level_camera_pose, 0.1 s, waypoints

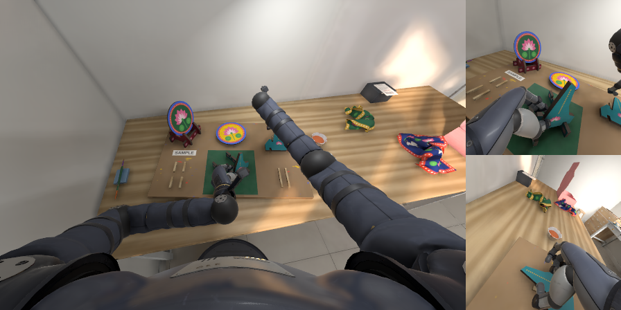R 223 554 542, 5 99 14, 100 -4 -6, 27, tips 16 17 107, 16 76 108, 6 44 74, -10 40 66, -21 39 59. L 5 535 298, 49 70 52, 73 0 -69, 3, tips 15 -38 124, 24 -55 125, 6 -56 125, -10 -43 56, -22 -42 51. Camera 615, 0 82 58, 100 0 0
R556639386505599514600496494027t500500500i500500500m500500500r500500500l500500500 L501634324549570552573500431003t500500500i500500500m500500500r500500500l500500500

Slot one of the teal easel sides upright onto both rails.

R556639385505599514600496494028i500499500m500500499r500500499l501500500 L501636325549570552573500431000t504475489i497515493m500510495l501501501
